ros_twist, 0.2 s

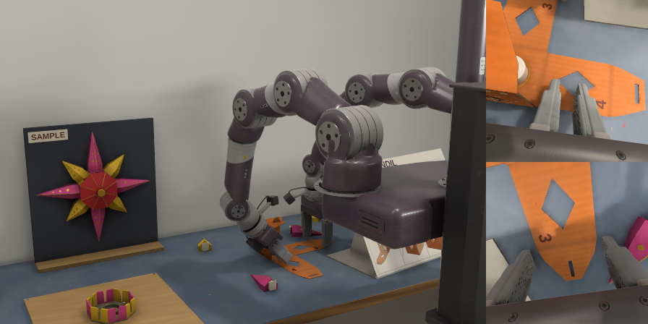R 519 -82 24, 0 -3 -100, 100 0 0, 86. L 445 85 27, 0 -67 -74, -100 0 0, 20. Base. Camera -857 952 655, 85 -48 -23, -50 -87 0

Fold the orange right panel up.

right_twist: {linear: {x: 0.002, y: 0.000, z: -0.047}, angular: {x: 0.00, y: 0.00, z: 0.00}}
right_gripper: {position: 0.086}
left_twist: {linear: {x: 0.001, y: 0.001, z: -0.034}, angular: {x: 0.00, y: 0.00, z: 0.00}}
left_gripper: {position: 0.020}
cmd_vel: {linear: {x: 0.000, y: 0.000}, angular: {z: 0.00}}
